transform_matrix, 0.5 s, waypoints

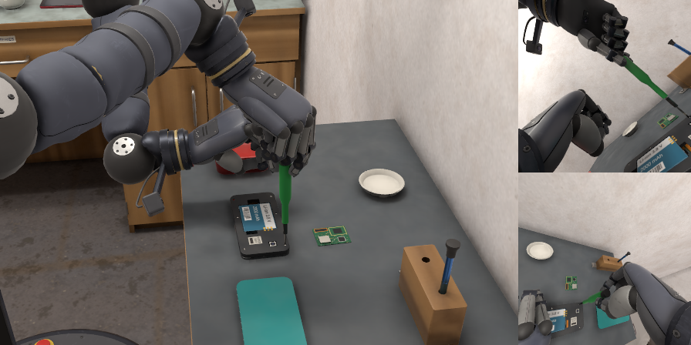R 490 -153 1023, 3 1 -100, 94 -34 2, 2, tips 17 34 124, 16 58 125, 6 45 63, -10 43 56, -22 42 50. L 485 -37 961, 84 25 -49, -51 3 -86, 0, tips 21 -44 80, 18 -48 125, 6 -43 74, -10 -40 67, -22 -39 60. Base. Camera 509 -868 1489, -6 83 -56, 100 7 -1
right matrix: 0.339 0.940 0.029 0.490 0.941 -0.339 0.008 -0.153 0.017 0.025 -1.000 1.023; gripper: 0.002; thumb: 0.017 0.034 0.124; index: 0.016 0.058 0.125; middle: 0.006 0.045 0.063; ring: -0.010 0.043 0.056; little: -0.022 0.042 0.050
left matrix: 0.198 -0.511 0.837 0.485 -0.969 0.028 0.246 -0.037 -0.149 -0.859 -0.489 0.961; gripper: 0.000; thumb: 0.021 -0.044 0.080; index: 0.018 -0.048 0.125; middle: 0.006 -0.043 0.074; ring: -0.010 -0.040 0.067; little: -0.022 -0.039 0.060
base: 0.000 0.000 0.000

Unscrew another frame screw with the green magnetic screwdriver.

right matrix: 0.339 0.941 0.028 0.490 0.941 -0.339 0.008 -0.154 0.017 0.023 -1.000 1.024; gripper: 0.000; thumb: 0.018 0.061 0.113; index: 0.021 0.032 0.113; ring: -0.011 0.042 0.056
left matrix: 0.198 -0.511 0.836 0.485 -0.969 0.028 0.246 -0.037 -0.149 -0.859 -0.490 0.961; index: 0.017 -0.048 0.124; middle: 0.006 -0.043 0.075
